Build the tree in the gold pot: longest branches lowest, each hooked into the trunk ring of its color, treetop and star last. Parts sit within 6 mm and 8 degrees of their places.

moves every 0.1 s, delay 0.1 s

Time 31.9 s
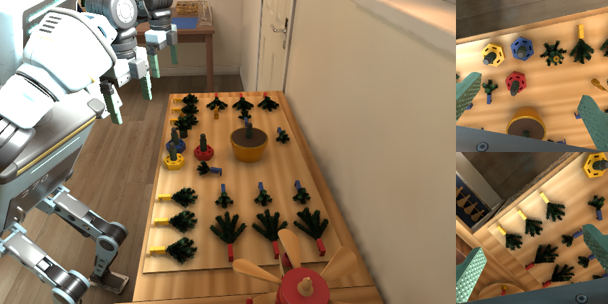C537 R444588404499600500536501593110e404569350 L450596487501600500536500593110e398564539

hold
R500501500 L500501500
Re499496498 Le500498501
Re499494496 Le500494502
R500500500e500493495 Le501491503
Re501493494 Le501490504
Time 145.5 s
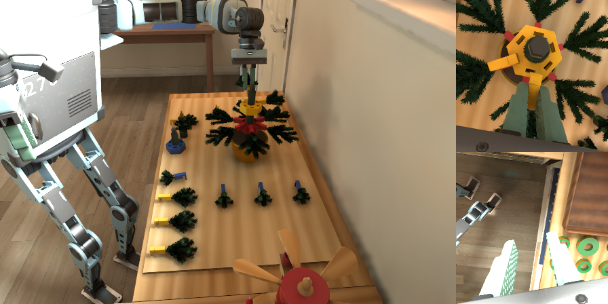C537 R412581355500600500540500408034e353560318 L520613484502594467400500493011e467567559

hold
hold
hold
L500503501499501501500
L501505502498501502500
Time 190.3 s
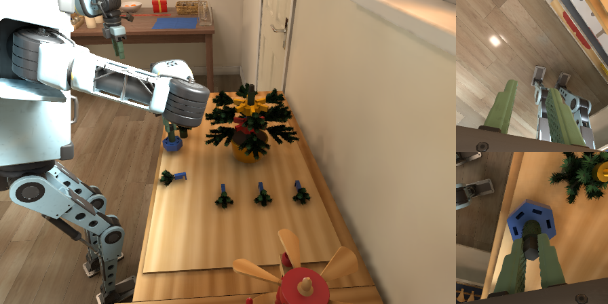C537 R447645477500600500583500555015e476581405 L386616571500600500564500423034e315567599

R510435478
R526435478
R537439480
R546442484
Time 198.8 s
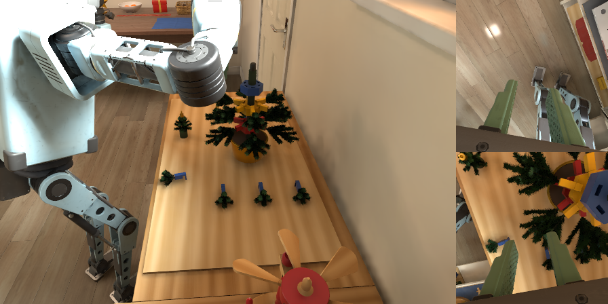C537 R498596458499600509600500506034e482559380 L367616578500600500581500441034e291568588

R554525455503500500500e479511471
R555528458503500500500e485508481
R555530461503500499500e491506489
R556532464503500499500e497501497
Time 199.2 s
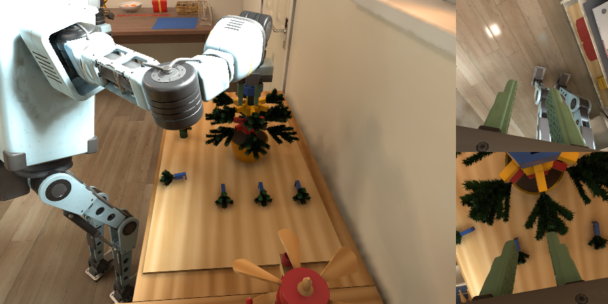C537 R521608439499599514600501506034e474563371 L367615578500600500581500441034e291567587

R555538467502500499500e505501504
R554543471502500499500
R552547476503500499500
R546554484
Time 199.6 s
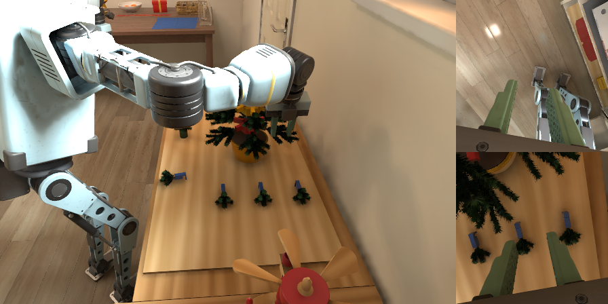C537 R540623426498599517600501506034e476563373 L367616578500600500581500441034e291568588

R540560490502500499500
R529562497502500499500
R518557502
R508540504
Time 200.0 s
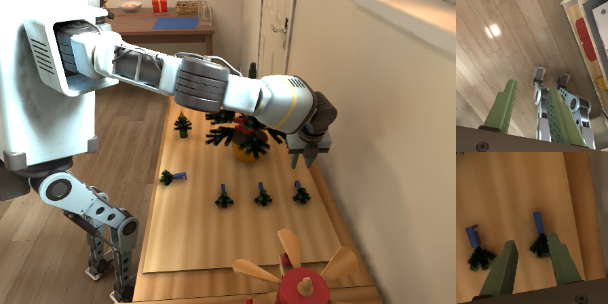C537 R555651422498598520600501506034e489566391 L367616578500600500581500441034e291568588

R502522504
R500509502
R500503502
hold
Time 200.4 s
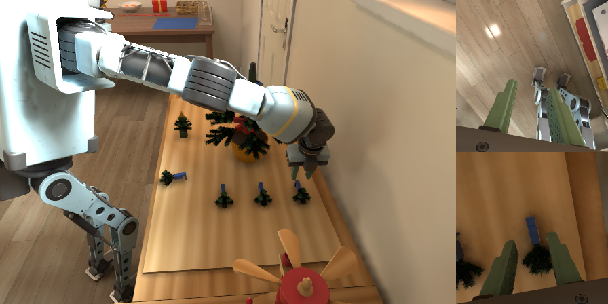C537 R556657422499598520600500506034e490568394 L367616578500600500581500441034e291568588

hold
hold
hold
R500508501
R501516502
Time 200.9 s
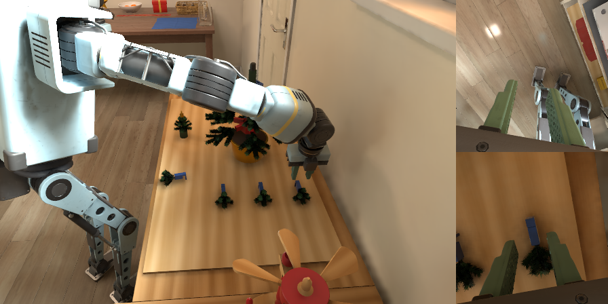C537 R556658423499598521600500506034e490569395 L367616578500600500581500441034e291568588

R501523501e504509515
R500525501e504511516
R500518501500499499500
R500510500500499500466
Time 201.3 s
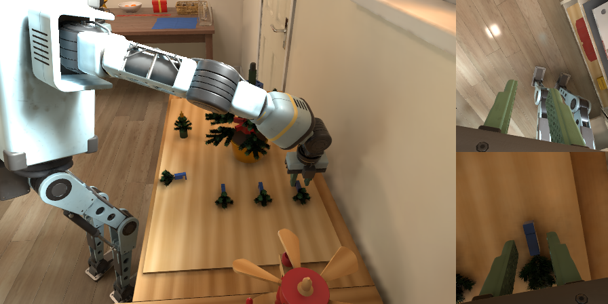C537 R556667423498598521600500506034e492573401 L367616578500600500581500441034e291568588

hold
R500501501
hold
R500499500
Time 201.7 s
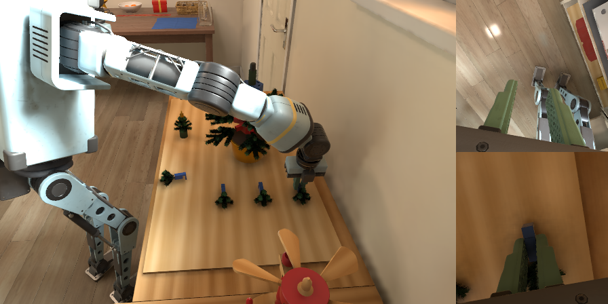C537 R556669423498598521600500506011e492574402 L367616578500600500581500441034e291568588

R501495498
R502486497
R504466495500497500500
R504448493500492500500
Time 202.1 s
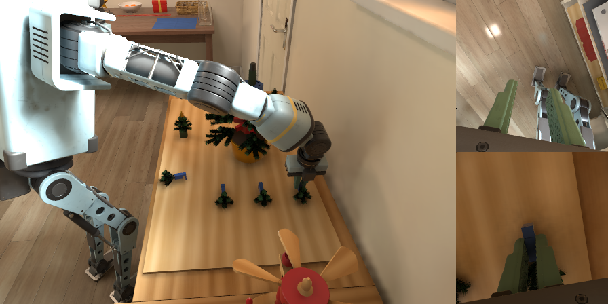C537 R556664422498598521600500507011e492570398 L367616578500600500581500441034e291568588

R502435497500484500500
R497431505500477501500
R492432516500471501500
R486437525500466501500
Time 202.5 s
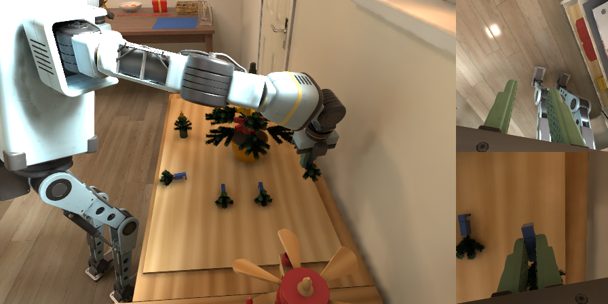C537 R557636423493598520594500533011e489562390 L367616578500600500581500441034e291568587

R481443535500463500500
R477450541500462500500
R474457546499461501500e508486518
R473462549499461501500
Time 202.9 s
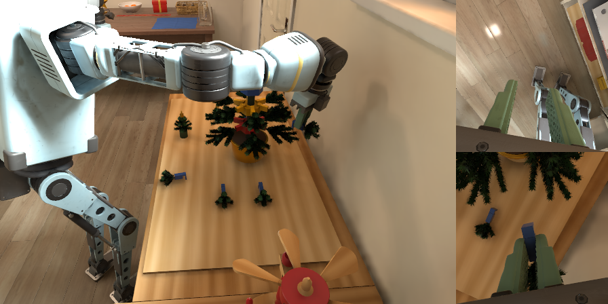C537 R550615435486598515568499573011e489559392 L367616578500600500581500441034e291568588

R473467551500460500500
R472473551500459500500
R472478551500459501500
R472482550500458501500
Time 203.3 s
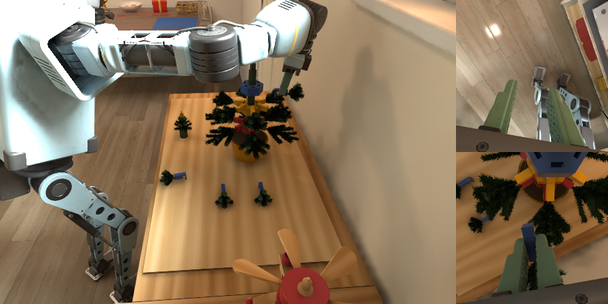C537 R537599460480598502507500600011e495552407 L367616578500600500581500441034e291568588

R476490542500458500500e505487533
R482497533500462500500e503491528
R490503519500474500500
R496507507500487500500
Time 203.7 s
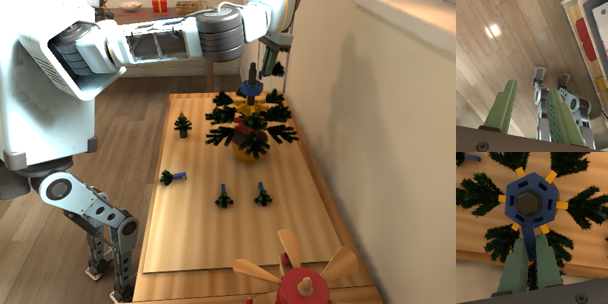C537 R529595477482598490451500587011e497549418 L367616578500600500581500441034e291568588

R500504501501495500500
R500502500
R500500500500500500500
hold
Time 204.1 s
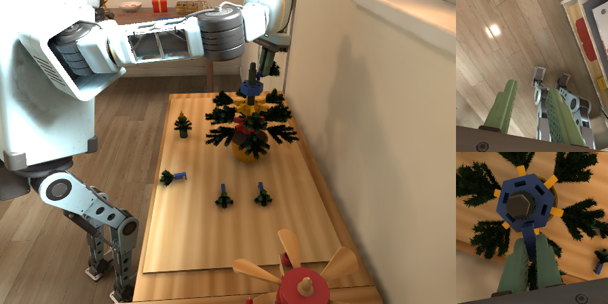C537 R528597477483598489444500583011e497549419 L367616578500600500580500441034e291568588

R500500500
R501503500
R501507500
R501509501
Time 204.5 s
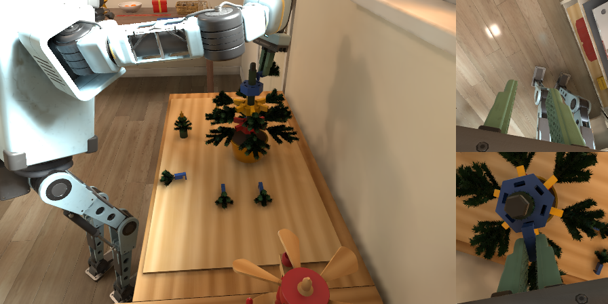C537 R528598478483598489444500583011e497549419 L367616578500600500581500441034e291568588

R500509500
hold
R500502500
hold
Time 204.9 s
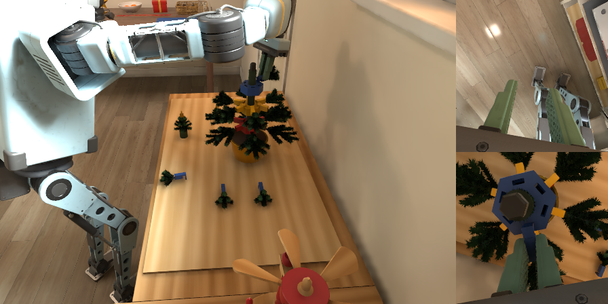C537 R529601478483598489444500583011e497550419 L367616578500600500581500441034e291568588

hold
R500506500
R500512500
R500510500
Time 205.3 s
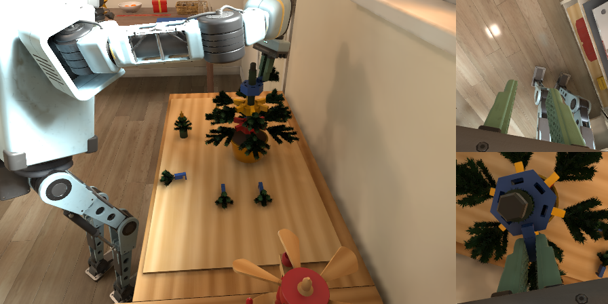C537 R528603478483598489444500583011e497551419 L367616578500600500581500441034e291568588

R500505500500500500513
hold
hold
hold
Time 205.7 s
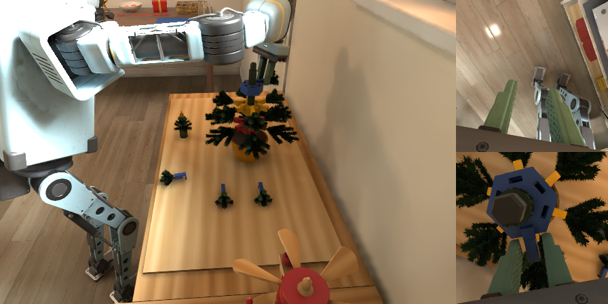C537 R528605478483598488444500583024e497552419 L367616578500600500581500441034e291568588

R500498500500500500510
R500494500
R502488498500501500500
R511479487500506500500
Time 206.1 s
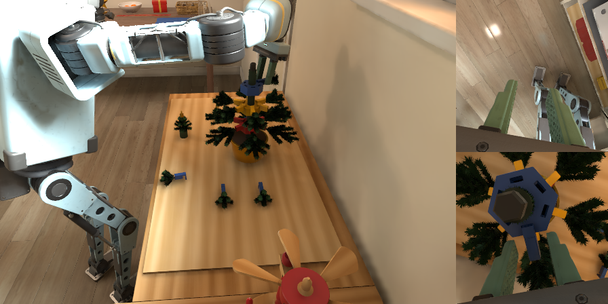C537 R529602477483598489445500583034e497551419 L367616578500600500581500441034e291568588

R520476473499513501500
R520489459499525503500
R516507450499535504500
R510520447499540505500
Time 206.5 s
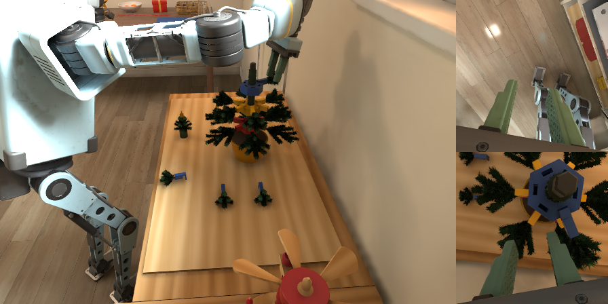C537 R535597464477597493469500595034e496550414 L367616578500600500581500441034e291568587

R505527449499541505500
R501532452500540505500
R498534455501540505500
R496537457502540504500
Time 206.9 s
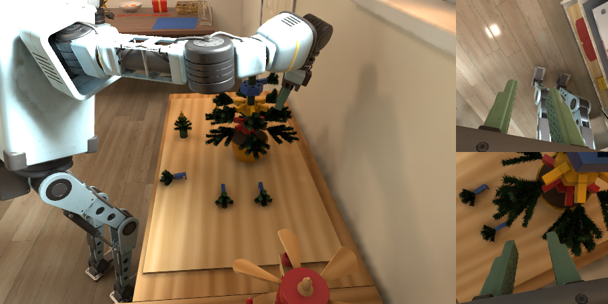C537 R537609443471595509529500596034e491557395 L367616578500600500581500441034e291568587

R494540459502541504500
R492542463503541504500e472512459
R490544469504540503500e470513462 Le500502500
R488549475504539502500e469512465
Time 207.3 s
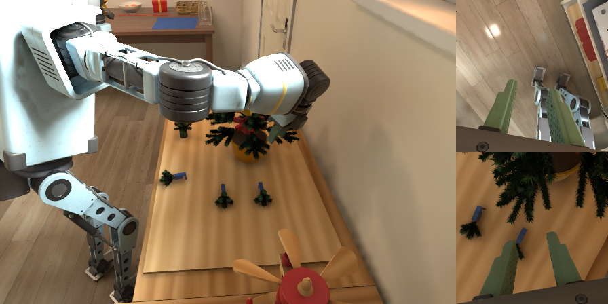C537 R532629424479592531583501555034e476564373 L367616578500600500581500441034e291568588

R486551482505538501500e473507472
R486555490503532502500e481506482
R489550499503524501500
R494536504502514500500
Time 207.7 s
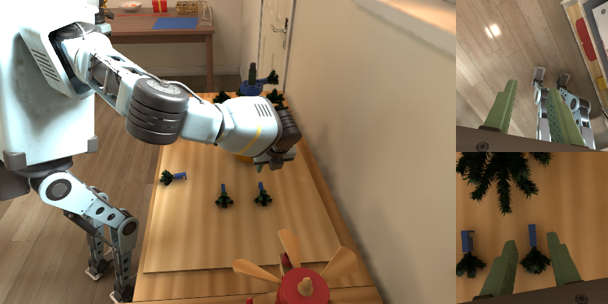C537 R527652420495590543599501510034e468567365 L367616578500600500581500441034e291568587

R497520503
R500508502
hold
hold
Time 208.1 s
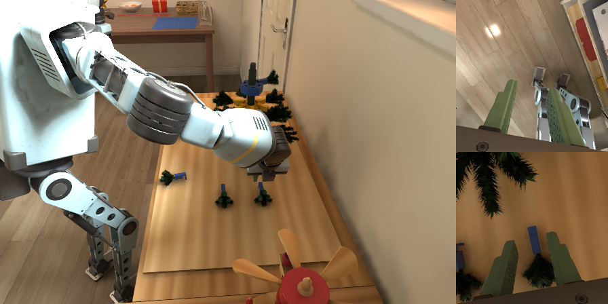C537 R526657421497590544600500506034e470567366 L367616578500600500581500441034e291568587

hold
R500507501e505495506
R500516501e511495510
R500523500e514496514
R500524500499499499500e515498515
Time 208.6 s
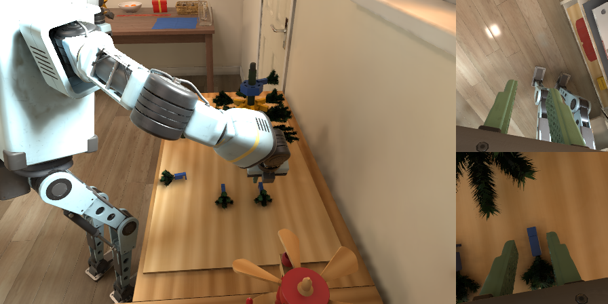C537 R526662421497590544600501506034e474566370 L367616578500600500581500441034e291568587

R500518500e512499513
R500510499500500500466
R501503499
hold
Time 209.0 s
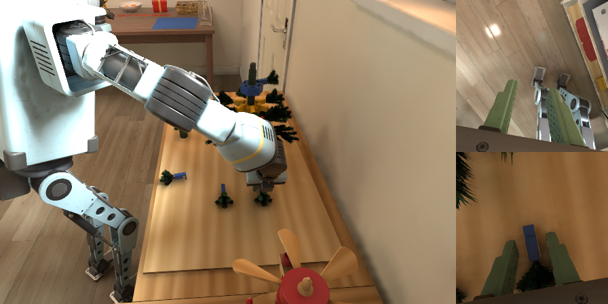C537 R526668421497590544600500507018e477565374 L367616578500600500580500441034e291568587

hold
hold
R500496497
R502489493500499500500
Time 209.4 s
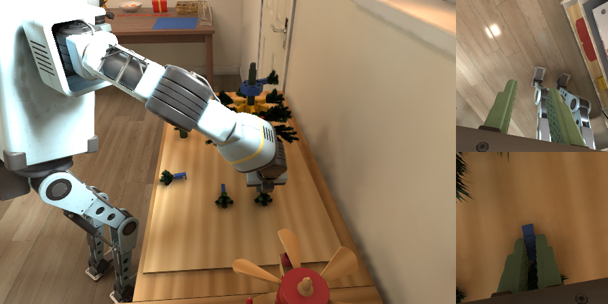C537 R526668421497590544600500507011e477565373 L367616578500600500581500441034e291568587

R507474485500496500500e490494489 Le500501500
R512458482500492500500
R517447491500487500500
R520440506500482500500
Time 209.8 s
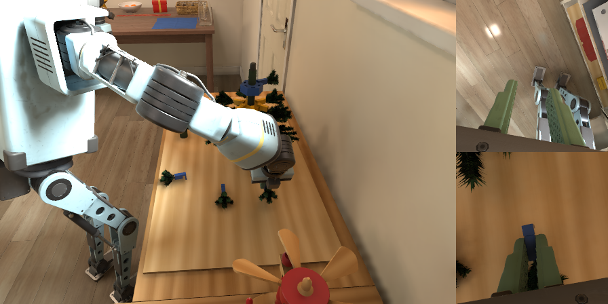C537 R530654415494590543599500515011e472563369 L367616578500600500581500441034e291568587

R518439522500480501500
R514441533500480501500
R509445541500479500500
R506448546500479500500
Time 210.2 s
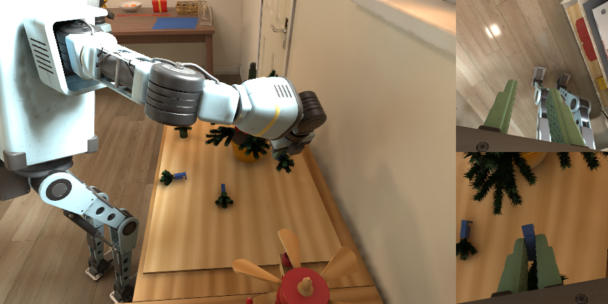C537 R537628425481590540590500543011e479561376 L367616578500600500581500441034e291568587

R501451549500480500500
R498453552500480500500
R493457553500479500500
R488460554500478501500e520487543
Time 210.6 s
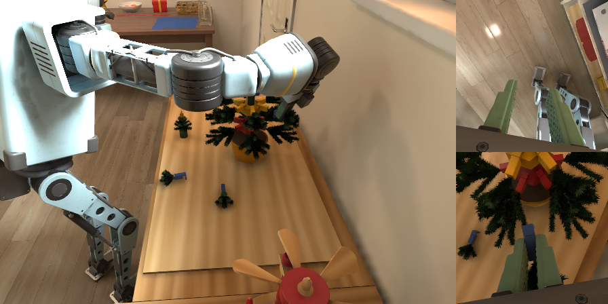C537 R538610443472590533576500565011e486560386 L367616578500600500580500441034e291568587

R482469549500478500500
R479477541500479500500
R482491526500485500500
R489501511500492500500
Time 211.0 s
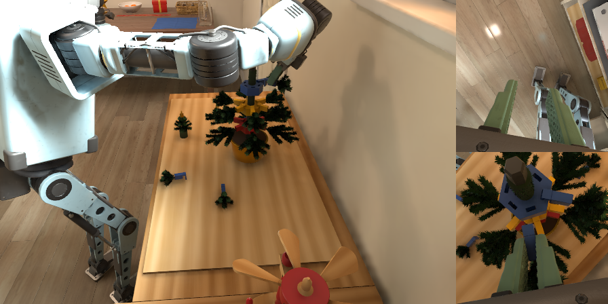C537 R532596464462590522550500586011e494556402 L367616578500600500581500441034e291568587

R495504502
hold
hold
hold
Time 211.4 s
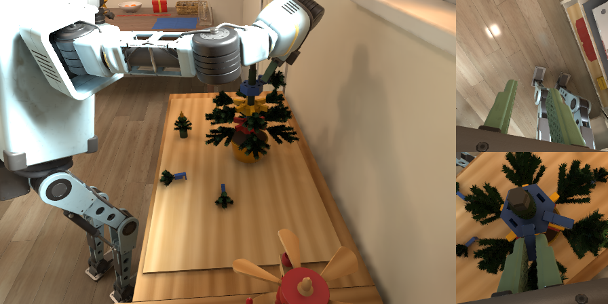C537 R529596467461590519544500590011e494556404 L367616578500600500580500441034e291568587

R500504500500500501500
R501508499499500501500
R501510500
R500509500
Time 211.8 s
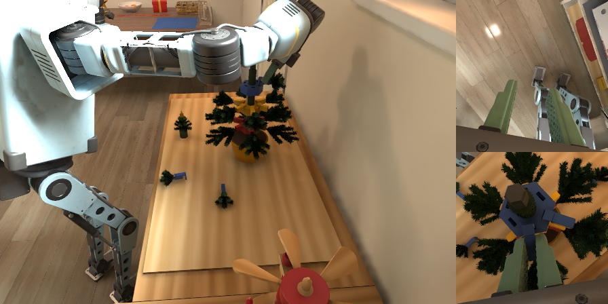C537 R529599467460590518544501590011e494556405 L367616578500600500581500441034e291568587

R499506500
hold
hold
hold
R500506500
